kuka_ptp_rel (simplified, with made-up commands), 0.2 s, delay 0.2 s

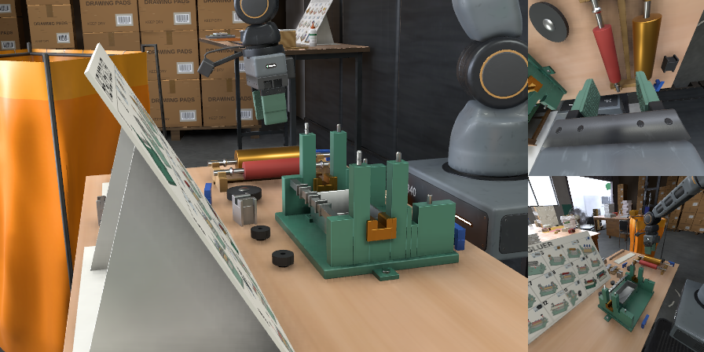R joints 20 13 115 -1 58 -19, 411 -134 124, -10 2 -100, -1 -100 -2, 58. Torso joints 428. Base. Camera 675 927 297, -22 -94 -25, -97 23 -3

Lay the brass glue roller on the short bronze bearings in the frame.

PTP_REL {A1 1.29, A2 2.24, A3 -0.79, A4 -0.37, A5 -1.36, A6 -1.01}
